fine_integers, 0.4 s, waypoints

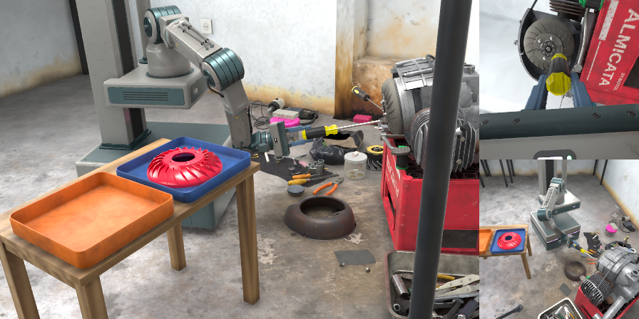R 542 -53 327, 97 14 18, 21 -23 -95, 31. Base. Camera 746 -1589 952, -25 87 -42, 97 25 -6
54227,-5275,32735,-12839,8514,-13855,3094,0,0,0

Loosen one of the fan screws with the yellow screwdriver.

54518,-5196,32853,-15632,5474,-17794,2786,-12,0,0
